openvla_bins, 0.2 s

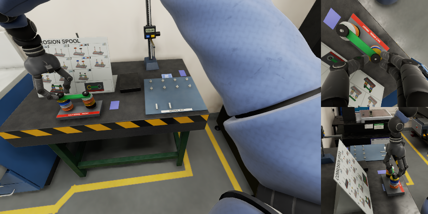R -455 -67 650, 0 73 69, -69 50 -53, 29, tips 0 -26 177, 15 25 178, -15 25 178. Base. Camera 531, 0 -72 -69

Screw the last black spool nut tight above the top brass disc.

127 128 128 130 70 72 48 128 128 128 128 128 128 128 128 128 128 128 128
